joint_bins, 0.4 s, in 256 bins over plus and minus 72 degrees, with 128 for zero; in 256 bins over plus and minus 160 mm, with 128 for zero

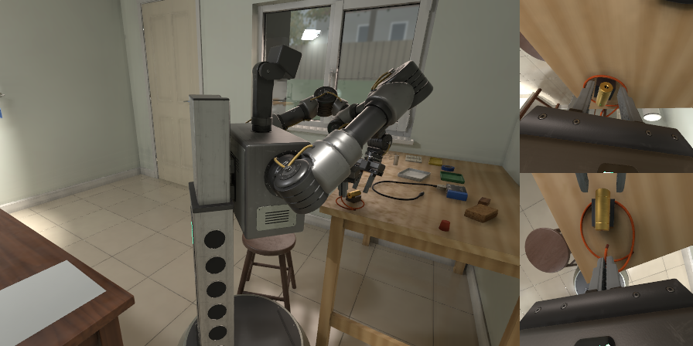R joints 129 -4 -110 122 -52 7 5, 398 33 56, 22 14 -97, 52 -85 0, 4. L joints 117 5 -126 80 -60 55 3, 514 80 48, -37 -12 -92, 30 -95 0, 42. Torso joints 523. Base. Camera -201 -798 459, 28 90 -32, 96 -29 3

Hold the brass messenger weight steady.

128 124 129 125 124 130 147 0 127 129 130 131 128 125 131 98 128 128 128 128
